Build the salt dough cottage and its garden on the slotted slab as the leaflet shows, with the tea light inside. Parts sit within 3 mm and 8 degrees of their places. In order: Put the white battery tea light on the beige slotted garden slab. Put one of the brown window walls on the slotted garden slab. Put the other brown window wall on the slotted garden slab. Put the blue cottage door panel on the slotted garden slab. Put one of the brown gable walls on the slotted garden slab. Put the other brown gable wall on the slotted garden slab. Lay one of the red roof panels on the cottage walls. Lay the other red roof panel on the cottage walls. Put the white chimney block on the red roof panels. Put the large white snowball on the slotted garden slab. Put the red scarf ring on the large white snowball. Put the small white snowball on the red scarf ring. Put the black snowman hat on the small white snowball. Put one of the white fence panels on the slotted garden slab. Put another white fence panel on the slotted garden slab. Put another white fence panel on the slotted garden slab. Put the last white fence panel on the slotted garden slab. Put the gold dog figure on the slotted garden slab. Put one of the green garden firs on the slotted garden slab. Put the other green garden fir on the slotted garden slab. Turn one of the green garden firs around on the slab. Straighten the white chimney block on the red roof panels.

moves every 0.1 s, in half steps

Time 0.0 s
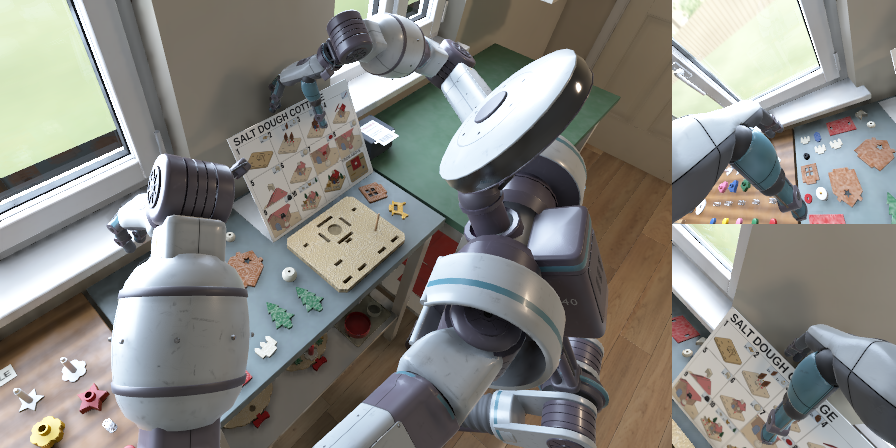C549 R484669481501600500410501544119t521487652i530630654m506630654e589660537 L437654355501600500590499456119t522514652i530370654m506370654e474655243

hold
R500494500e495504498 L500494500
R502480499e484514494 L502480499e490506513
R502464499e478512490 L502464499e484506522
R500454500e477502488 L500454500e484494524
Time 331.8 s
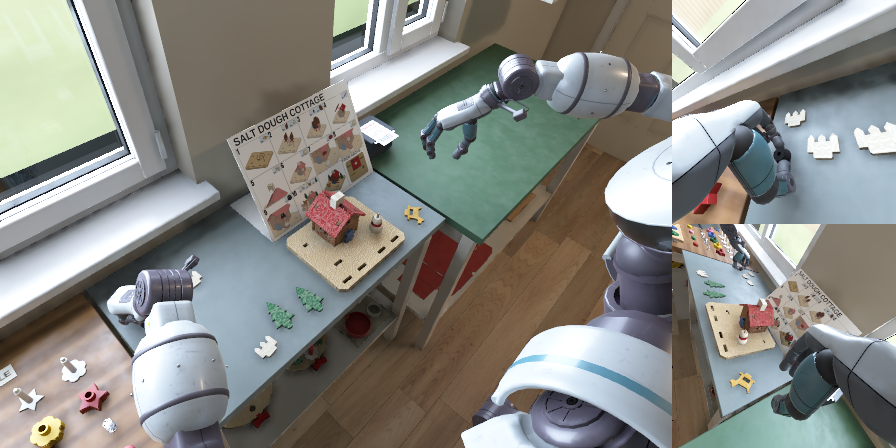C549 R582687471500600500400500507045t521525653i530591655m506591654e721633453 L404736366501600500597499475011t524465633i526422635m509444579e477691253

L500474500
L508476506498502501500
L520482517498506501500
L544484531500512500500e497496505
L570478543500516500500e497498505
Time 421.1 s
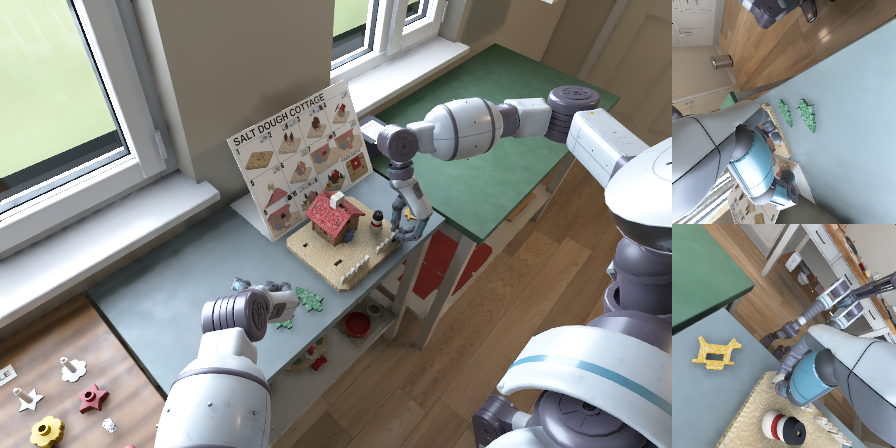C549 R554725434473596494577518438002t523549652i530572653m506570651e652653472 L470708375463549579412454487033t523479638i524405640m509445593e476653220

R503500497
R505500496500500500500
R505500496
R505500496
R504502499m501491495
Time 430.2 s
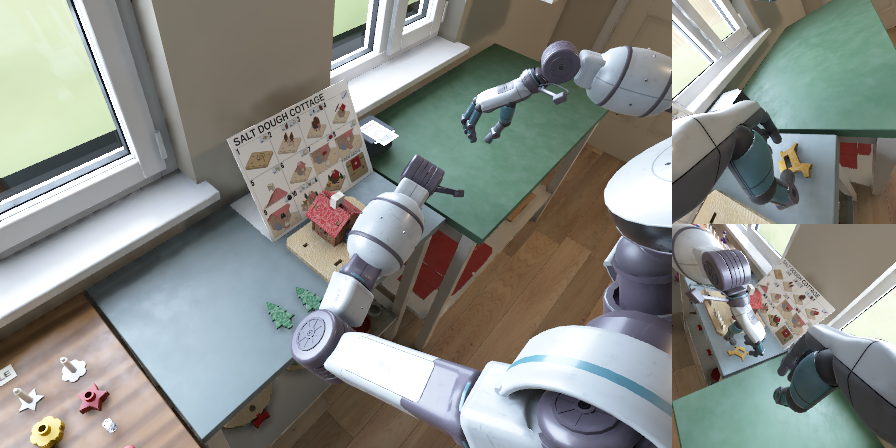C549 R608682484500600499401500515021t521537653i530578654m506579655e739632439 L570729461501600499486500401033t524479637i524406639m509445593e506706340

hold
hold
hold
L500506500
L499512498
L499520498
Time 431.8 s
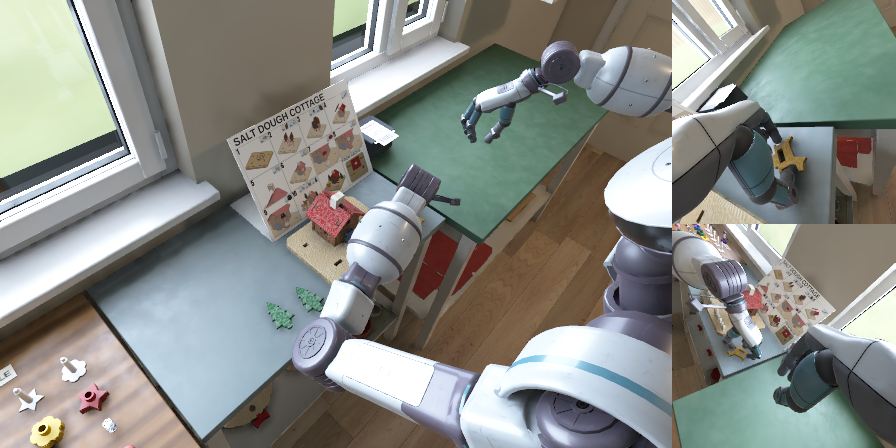C549 R608682484500600499401500515021t521537653i530578654m506579655e738632439 L569736460501600500486500401032t524479637i524406638m509445593e507709337

L500510500t501495497i501504497e496496498
L500512500t501495497i501505497
L499508498i501505499
Lt500498499i501505500
Li501505501
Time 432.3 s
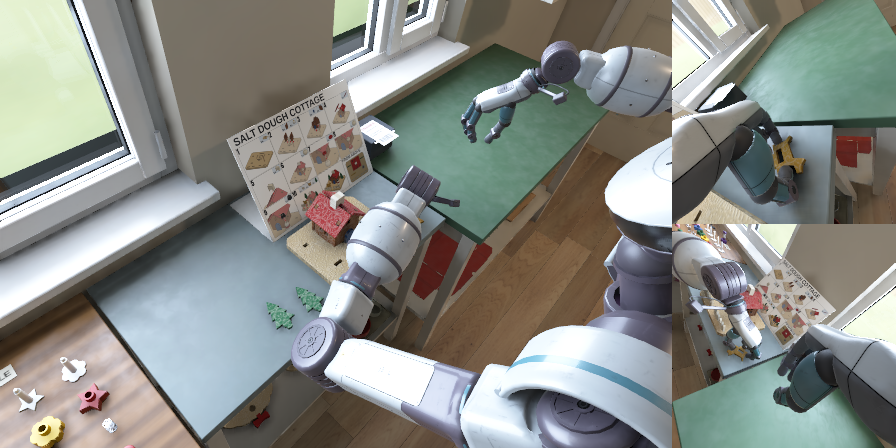C549 R608682484500600499401500515021t521537653i530578654m506579655e738632439 L569737460501600500486500401025t524474633i525411635m509445593e507708337

L500506500t500501500i500502500
Lt500498499i500503499m500500499
Lt500496499i500505499m500501496
Lt501495499
Lt501495499i501506499m500500496
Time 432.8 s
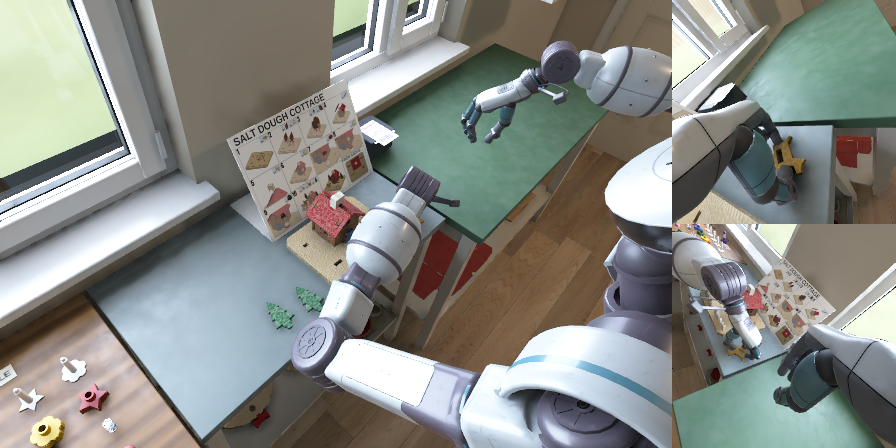C549 R608682484500600499401500515021t521537653i530578654m506579655e738632439 L569737460501600500486501401023t524473633i525413634m509446590e507708337

Lm500500496
Lt500495499i501507499m500500496
Lm500500496
L499502498
L499498498m500500496
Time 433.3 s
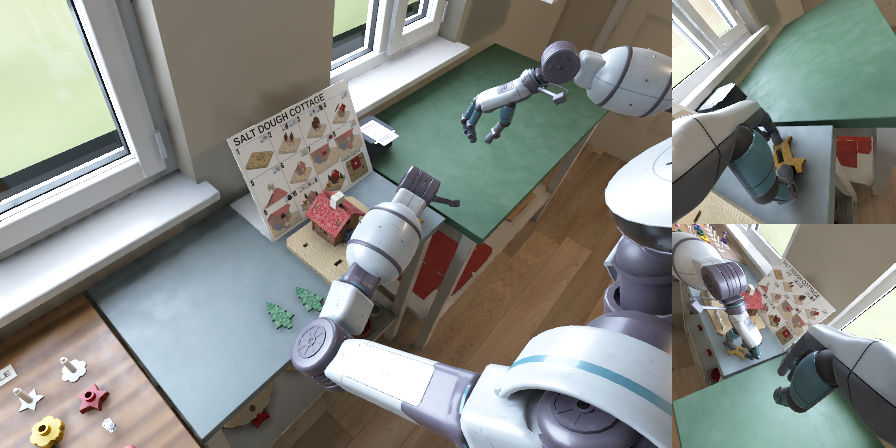C549 R608682484500600499401500515021t521537653i530578654m506579655e738632439 L569737460501600500486500401023t525472633i525413635m509446584e507708337

L500494500
L500490500m500500496
L500484500
L500480500m500499498
L500478500
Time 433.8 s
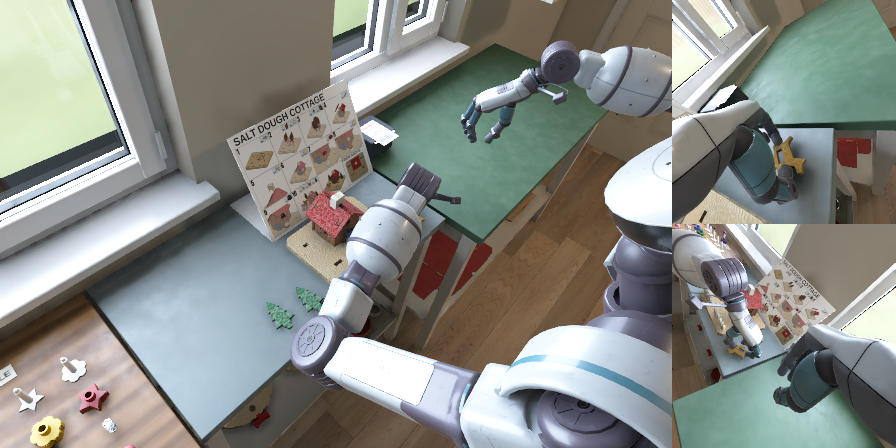C549 R608682484500600499401500515021t521537653i530578654m506579655e738632439 L569734460501600500486500401023t525472634i525413635m509445579e506707338

R499500498 L497474500
R485502492499504498500 L490470495502498499500
R469502482496508498500 L481462487504494499500
R442506465492516496500 L465444474509490495500
R422506454489522496500 L450422466510486494500
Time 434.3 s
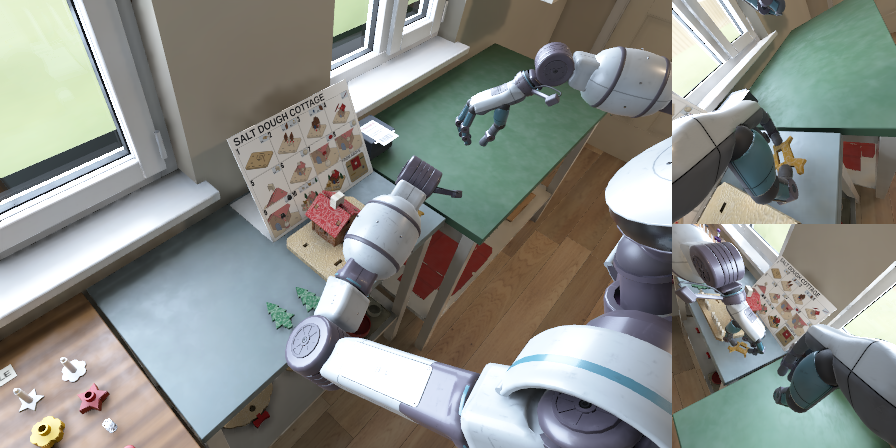C549 R604682481501600497402501519021t521537653i530578654m506579655e735632442 L567726458502600502489502401023t525472634i525413635m509445579e503706335

R408508444486524496500 L444412458512484493500e457486455
R407508445486526496500 L442410460512482493500e457484455
R408510444486526496500 L440420457514482491500
R408508444487526498500e417506554 L439432455515482493500
R408508444487524498500e413502552 L433450449516480491500
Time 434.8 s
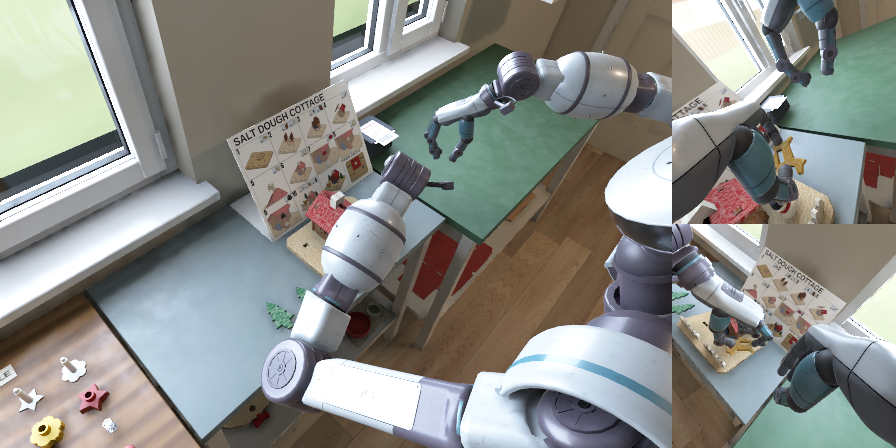C549 R581685467503599484409509540021t521537653i530578654m506579655e716634456 L552705448508599515504515401023t525472634i525413635m509445579e493703322

R408508444487524498500 L430464444516478491500
R408510444488526495500 L423484439518476490500
R408508444486526496500 L417496436519476489500e487526383
R408510444486526496500 L414512432519474489500e496532368
R408510444486526496500 L412520430522472489500e506532361
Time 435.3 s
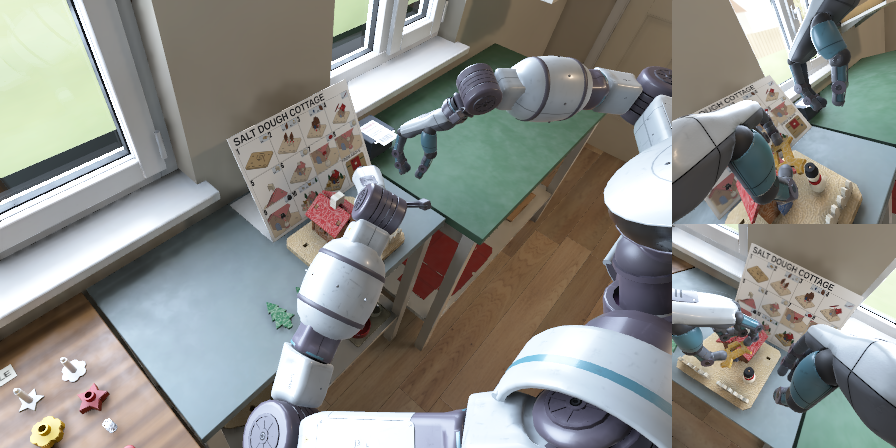C549 R555687450501596471422519560021t521537653i530578654m506579655e690636468 L530699433512593535529530409023t525472634i525413635m509445579e489710295

R408510444488526495500 L414528429522472489500
R408508444487526498500 L414528429522474489500
R408508444487526498500 L414528429521474488500
R411508444486524496500e387504512 L412526430521472488500
R411510444488524495500e382500505 L412526430522472489500
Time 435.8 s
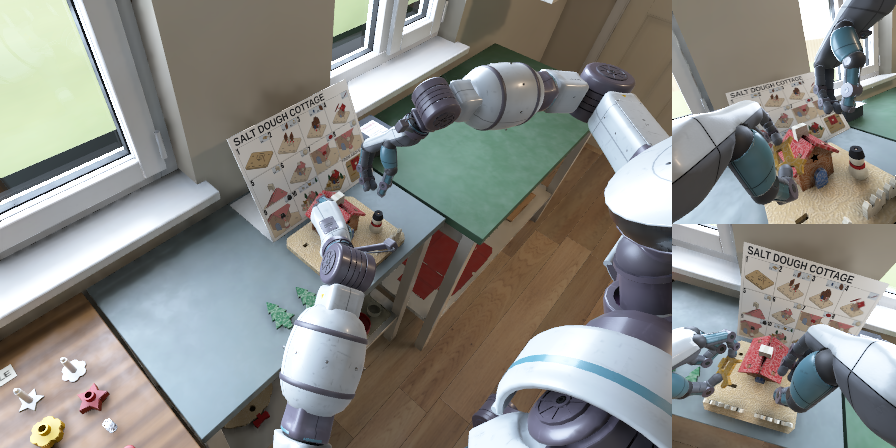C549 R534689437497592461437528572021t521537653i530578654m506579655e661638474 L510704417511584553551541424023t525472634i525413635m509445579e495717261

R410510445489526496500e385504500 L412528430522472489500
R408508444487526498500e384512493 L415528430522472489500
R408508444486526496500e389510489 L414528432522472489500
R410510443486526496500e389508483 L414528432522472489500
R411510444487526498500e393508478 L414528432522472489500
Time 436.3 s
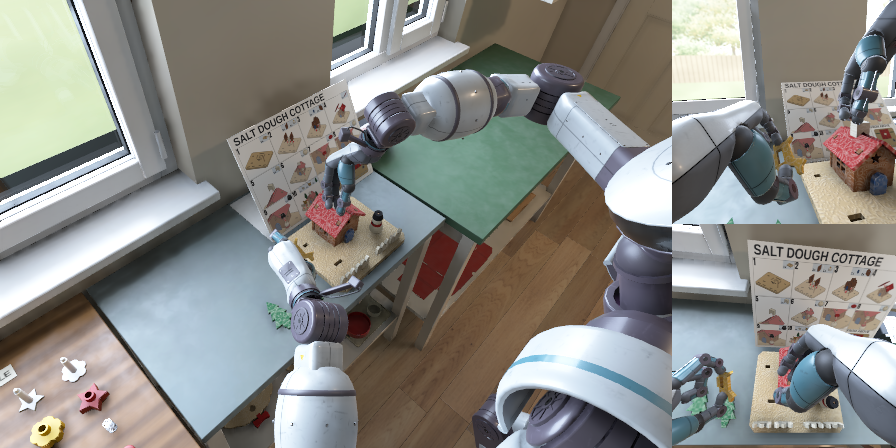C549 R508691420490586451458541581021t521537653i530578654m506579655e631640472 L485711398503570572573547451023t525472634i525413635m509445579e510721235

R411510444487526498500e396512473 L415526433522472489500
R411508444487526498500e398512469 L420524436521472490500
R411510444488526495500e399510464 L436516449516478491500
R411512441488524495500e400512459 L456510466510484494500
R411510444487524498500e405512455 L476502484506490498500
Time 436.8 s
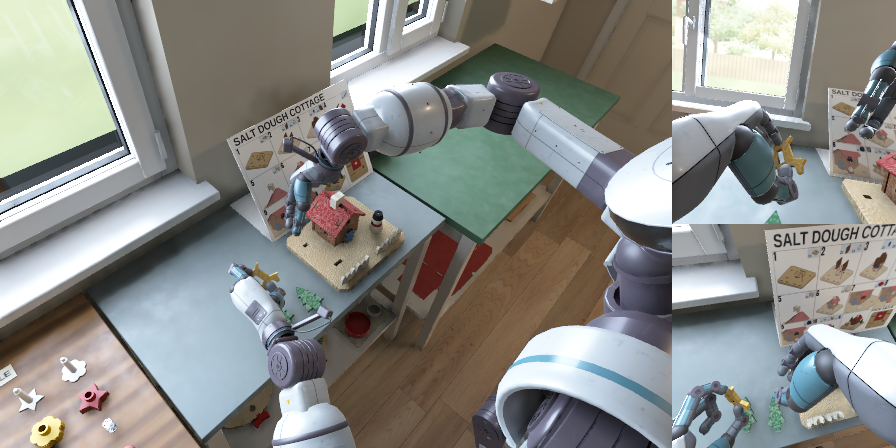C549 R484694405481581444479552583021t521537653i530578654m506579655e604643463 L466715384493558581585546474023t525472634i525413635m509445579e526728227

R417514445489524499500e414516454
R432520450492520499500e428516458
R451528455494512500500
R473530468497506500500
R488524479
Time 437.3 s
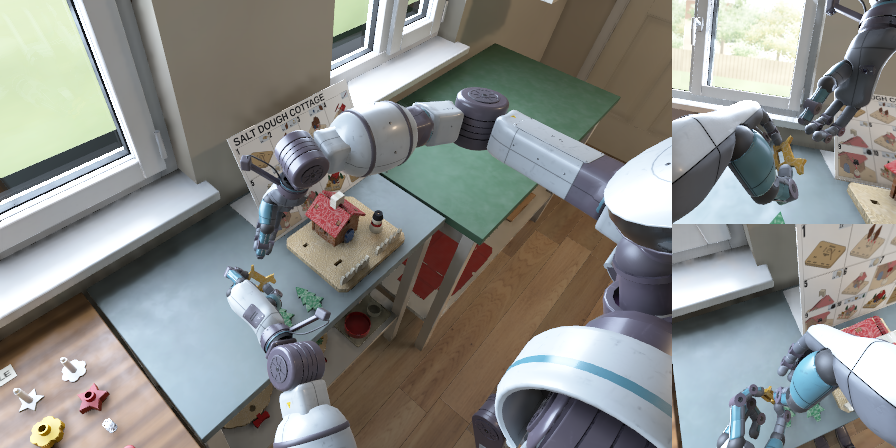C549 R468699393475577442492558581021t521537653i530578654m506579655e587647454 L465715383492557582585546476023t525472634i525413635m509445579e528729228

R496512493
R500504497
hold
hold
hold
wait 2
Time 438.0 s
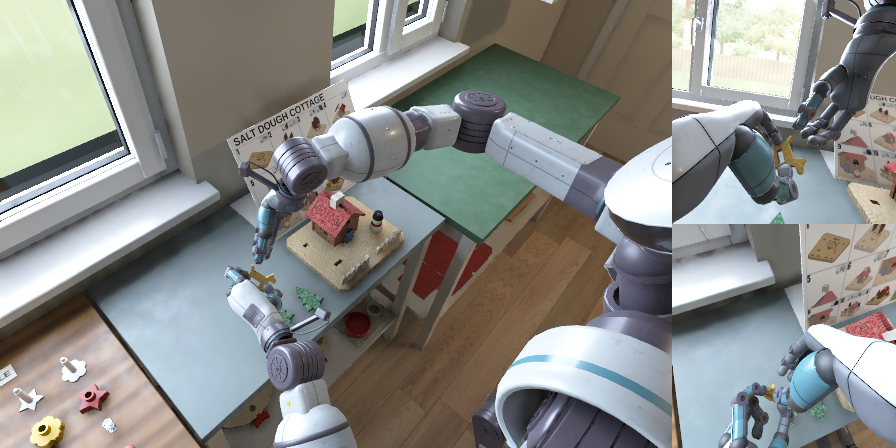C549 R468701392474577442492558581021t521537653i530578654m506579655e587648453 L465715383492557582585546476023t525472634i525413635m509445579e528729228

R499502496501502502500
R501508492501504504500
R500516484501504504500
R500522482501504504500
R496524480
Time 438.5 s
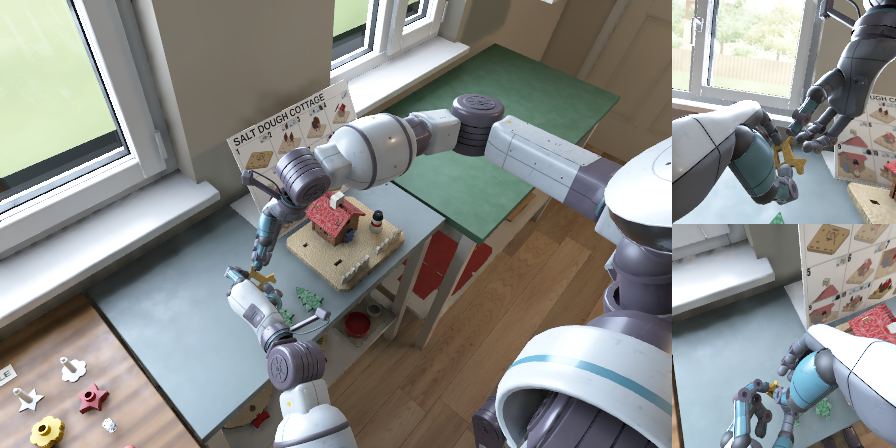C549 R467704388470577443492557582021t521537653i530578654m506579655e587650452 L465715383492557582585546476023t525472634i525413635m509445579e528729228

R492526481501502502500
R490524482e485506489
R490522485
R494514490
R496512493
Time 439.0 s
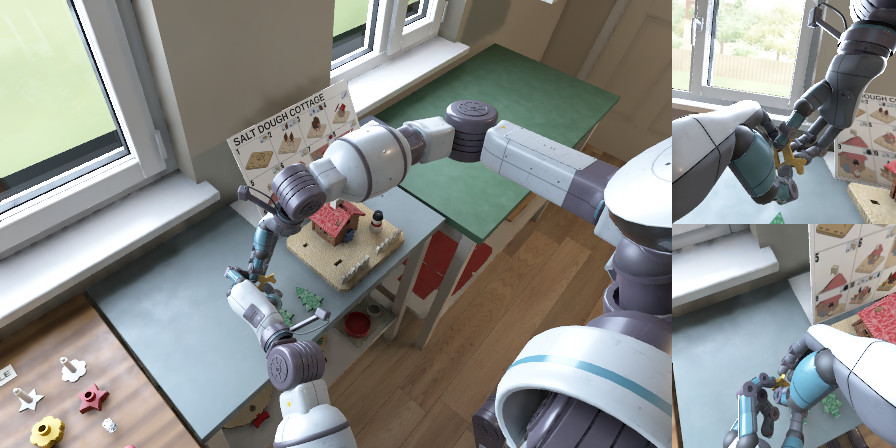C549 R465709385470577444493557582021t521537653i530578654m506579655e584653450 L465715383492557582585546476023t525472634i525413635m509445579e528729228

hold
hold
hold
Rt501510500i500494500m500493500
Rt504522494i500487496m501487494
Rt504523493i500487495m501487494
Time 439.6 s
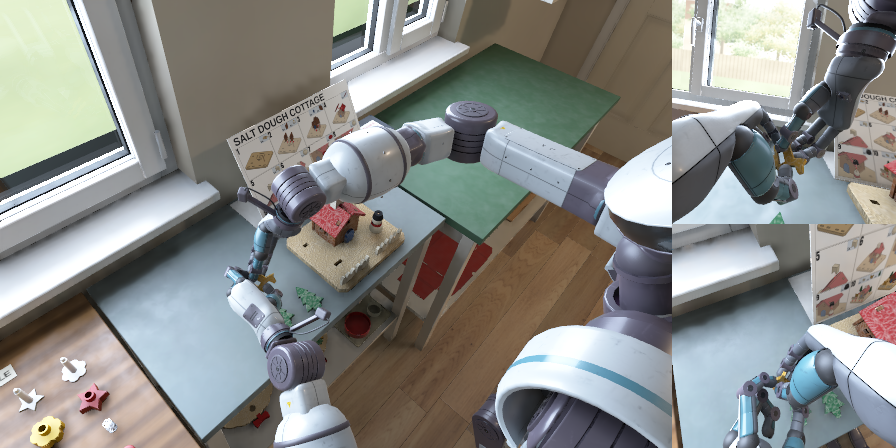C549 R465710384470577444493557582006t522546653i530573654m506572654e584653450 L465715383492557582585546476023t525472634i525413635m509445579e528729228

Rt505525490i500487495m501487493
Rt504526488i500487495m500488493
Rt503526488i500487495 L500500500
hold
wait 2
Rt498504499i498501500m500503502 Lt500498500i501504499
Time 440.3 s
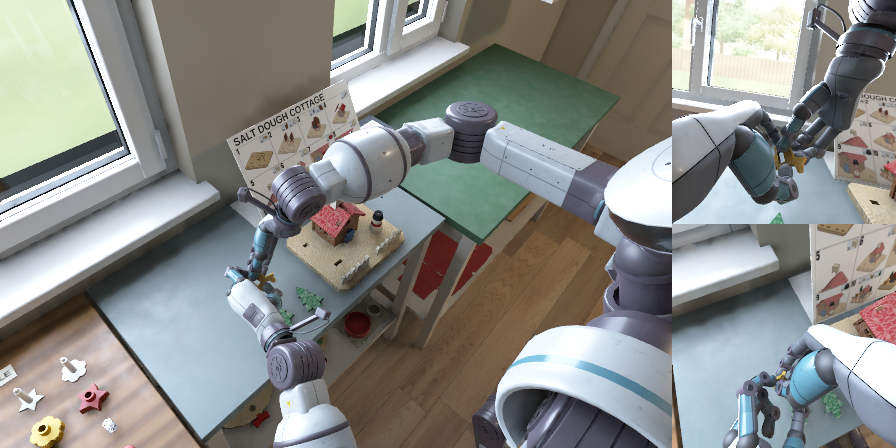C549 R465710384470577444492557582001t524549651i532572653m506570651e584653450 L465715384492557582586546476023t525472633i525413636m509445579e528729228

Rt499514496i497494498m500500501 L498500501t499500500i500501500
Rt501522492i498488496m501496500 Lt500501500i500499500
Rm501494498
Ri500486495m501492497 Lt501502500i500498500
Ri499486495m500491496 Li500498500
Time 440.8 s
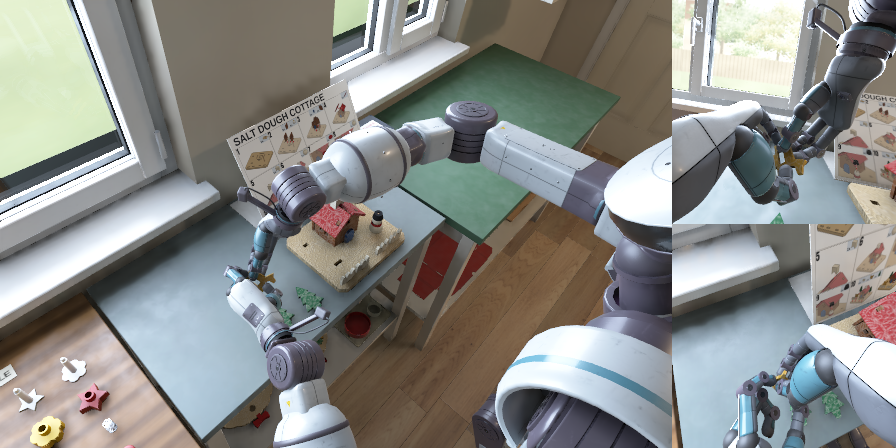C549 R465710384470577444493557582002t523550652i530573653m506572653e584653450 L465715384492557582585546476024t525473634i525412636m509445579e528729228

Lt500505503i499495501m500500501
L502498499t497506505i498494503m500501507
L502492490t498504504m500500507
L503486479t499501501m500500507
L505474462500502500500m500500507
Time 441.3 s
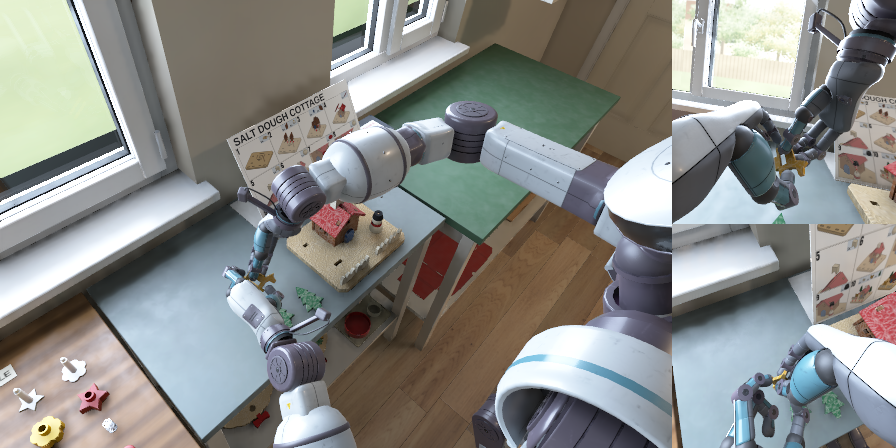C549 R465710384470577444493557582002t523550652i529573653m506571653e584653450 L465713382492557582585546477033t523479638i524405639m509445586e528728226

L508466454498504501500m500500506
R506500500503496497500 L507470465494512508500m500500505
R512500505506490495500 L508484485489522515500
R522502513514482491500 L507492496484528519500
R531504518519474489500 L508494501484530519500
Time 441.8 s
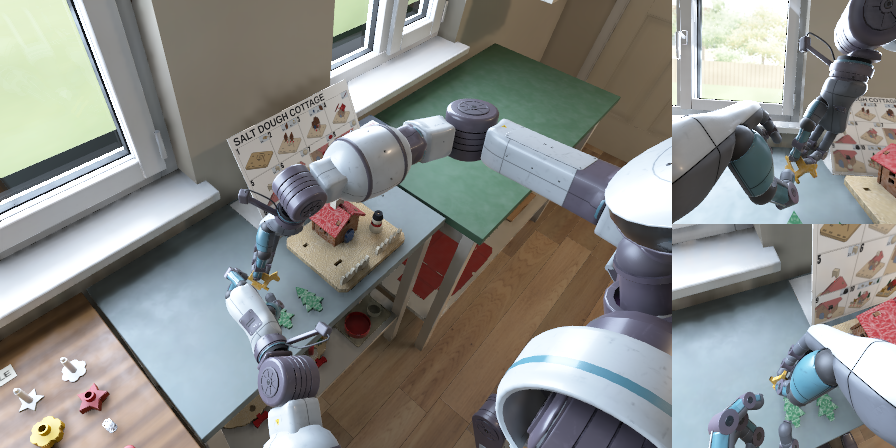C549 R467710385474579445490555583002t523550652i529573653m506571653e584651450 L467708375496561579579551465032t524478637i524405639m509446593e517711212

R537502519521470488500 L507492502486532520500
R538502517520470486500e504464507 L508494501486532520500
R538500517521470488500 L507494499484530519500
R537502519521472488500 L506494500486530517500
R535504517518474487500 L504496499486528517500
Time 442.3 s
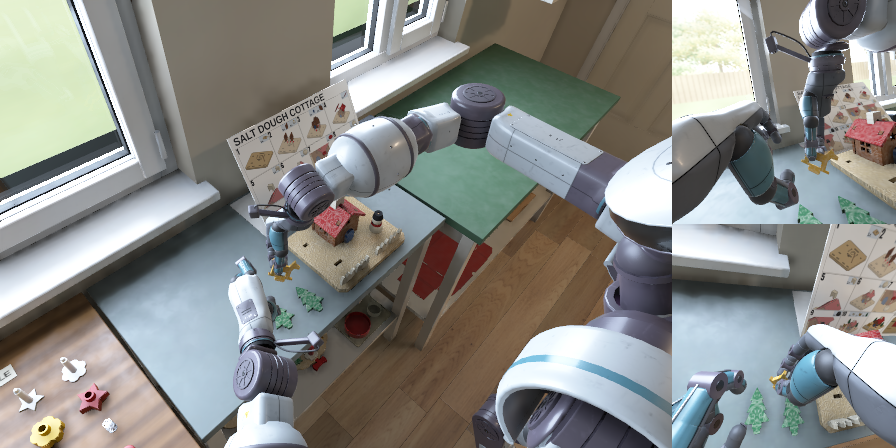C549 R478711391498591458471539587002t523550652i529573653m506571653e585643452 L470707374505572569554556438033t524478637i524405639m509445593e496681206

R533504514518474487500 L504496499487526516500
R529502512515478490500 L504496499489524515500e458414506
R522500510512482493500 L504496499491520511500
R519502507510486494500 L504498499494516508500
R516502507510486494500 L503496500494514508500
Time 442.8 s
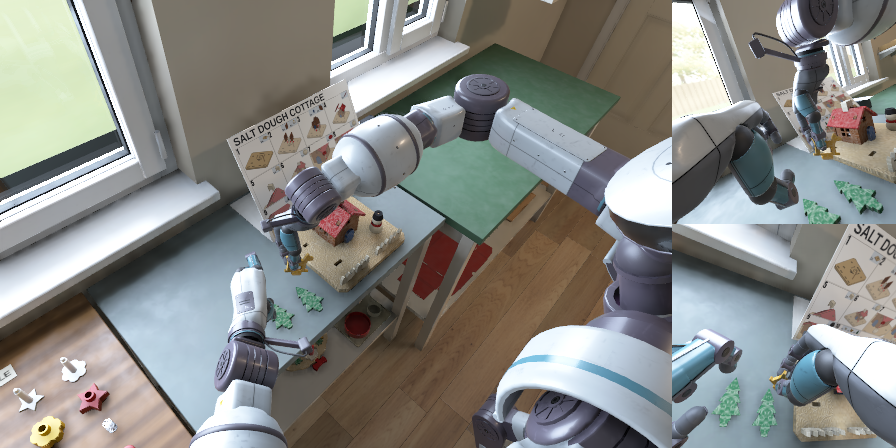C549 R486712395512595471458531585002t523550652i529573653m506571653e586639453 L471706374508579561534556424033t524478637i524405639m509445593e486660208

R516502507510486494500 L502498499494514508500
R516502507510486494500e500480500 L503498500494512508500e482460513
R516502507509488495500 L502498499494512508500
R518502506508488494500 L504498499492512509500e489476509
R516502507509486492500 L503496500492512509500
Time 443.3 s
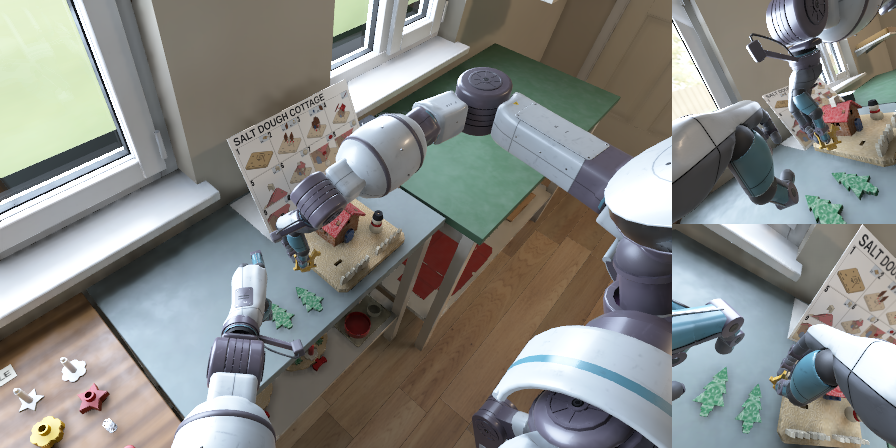C549 R491713397520596481449526582002t523550652i529573653m506571653e586635454 L471705374508583556520553418033t524478637i524405639m509445593e482650211

R521502509512484493500 L507500502491516511500
R527504511516478491500 L506498500489522515500
R537506513519474489500 L508498501487528516500
R538506515521472488500e505472503 L510498502486530517500
R540506516520472486500e504470502 L511500504486530520500
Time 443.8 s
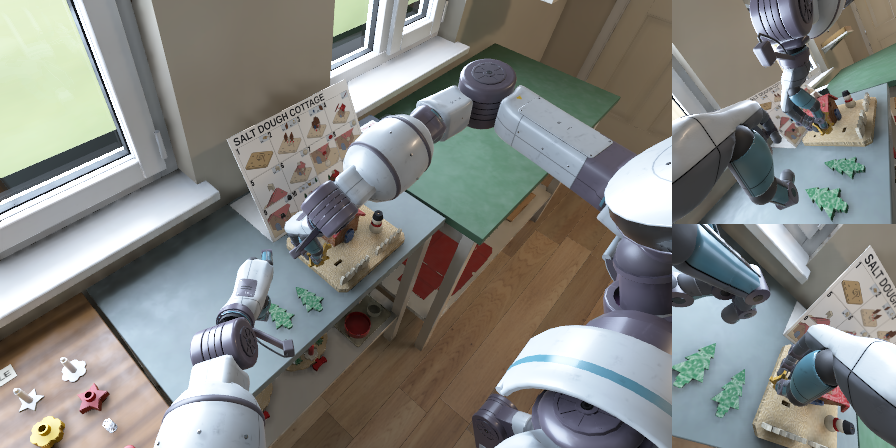C549 R499714401530595501435520574002t523550652i529573653m506571653e587630454 L473706373507589546496546411033t524478637i524405639m509445593e479649214

R540510516518472487500e508476504 L510502502486530520500
R540516516517476489500e511484507 L508504501486530520500
R538524520512482493500e516494510 L508504501484530519500
R534530519508490494500 L511512501484530519500
R524524516t501520492m501491496 L510512502486530520500
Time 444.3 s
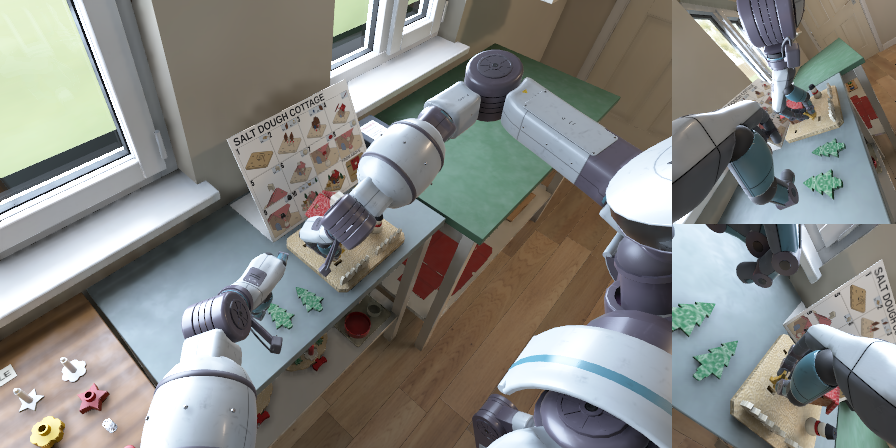C549 R509718406536592519424517563002t523550652i529573653m506571653e590627456 L476707373501594533465531412033t524478637i524405639m509445593e476652221

R513520510502498499500 L511522501484530521500
R504510505 L511528501483528520500
L511538501484528519500e482512541
L511552501484530519500e482512541
L510564499486528517500
